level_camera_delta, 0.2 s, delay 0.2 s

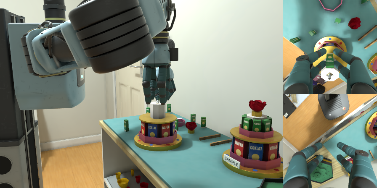R 39 121 624, 0 100 0, 22 0 98, 35, tips 19 -26 131, 19 25 131, -19 26 131, -19 -26 131. L 91 208 1051, -3 100 -2, 92 2 -39, 16, tips 18 16 131, 19 -16 131, -19 -17 131, -19 17 131. Base. Camera 398, 0 18 98, 100 2 0

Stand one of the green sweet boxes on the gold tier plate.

R500500500500500500501t500501500i500500500m500500500r500501500 L496516489497501502501t500500500i500500501m500508498r500492498 B500500500
